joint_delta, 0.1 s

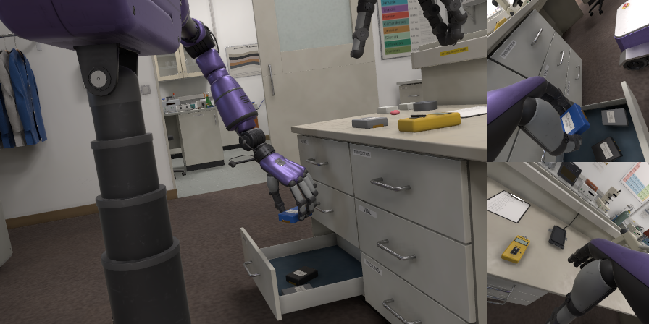R joints 98 6 -87 107 -123 98 -82, 652 118 857, 0 0 -100, 100 0 0, 168, tips 26 -19 216, 37 182 218, 7 183 219, -22 184 213, -49 181 180. L joints 28 86 -91 97 -126 -14 171, 377 709 316, 12 12 -99, -71 71 0, 72, tips 26 -31 218, 37 -130 220, 7 -130 219, -22 -130 213, -49 -128 191. Torso joints 393. Camera 330 -869 780, -7 99 -15, 99 5 -14

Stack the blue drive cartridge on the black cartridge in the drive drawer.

R501500501500501501500500 L609494380489520485482485t500477496i500513498m500507498r500503500l500500500 T499
